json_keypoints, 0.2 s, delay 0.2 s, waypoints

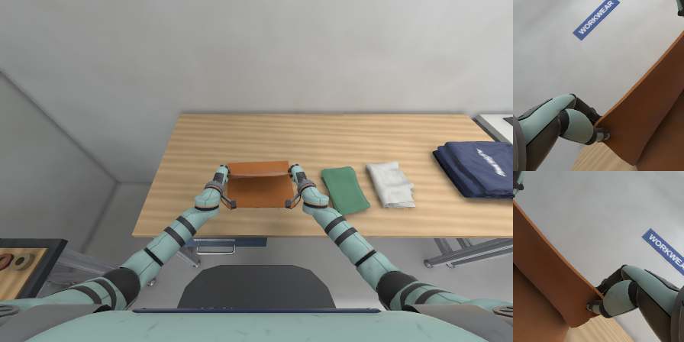R 529 -141 908, 62 12 -77, 76 15 63, 0, tips 13 31 105, 18 43 106, 3 38 105. L 525 119 909, 63 -9 -77, -76 11 -64, 0, tips 12 -31 106, 19 -42 106, 4 -41 106. Base. Head 0 53. Camera 71 0 1531, 60 0 -80, 0 -100 0
{"right": {"points": [454.1, -155.5, 1000.9, 521.2, -142.1, 901.8, 536.3, -139.1, 914.5], "thumb": [13.2, 30.7, 105.1], "index": [17.6, 43.3, 105.8], "middle": [3.0, 37.7, 105.1]}, "left": {"points": [449.3, 129.6, 1001.6, 517.1, 119.9, 902.6, 532.4, 117.6, 915.3], "thumb": [12.2, -31.5, 105.5], "index": [18.8, -42.4, 105.6], "middle": [3.8, -40.9, 105.9]}, "base": [0.0, 0.0, 0.000], "head": [0.000, 0.920]}

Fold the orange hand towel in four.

{"right": {"points": [434.0, -156.2, 986.3, 498.8, -144.3, 885.5, 514.5, -141.2, 898.0], "thumb": [14.5, 47.6, 98.5], "index": [16.5, 31.7, 101.0], "middle": [4.0, 32.8, 102.3]}, "left": {"points": [429.3, 128.9, 985.9, 494.9, 118.8, 885.4, 510.5, 116.4, 897.8], "thumb": [14.1, -49.9, 98.7], "index": [16.1, -28.7, 99.8], "middle": [4.1, -35.1, 102.8]}, "base": [0.5, -0.2, 0.000]}
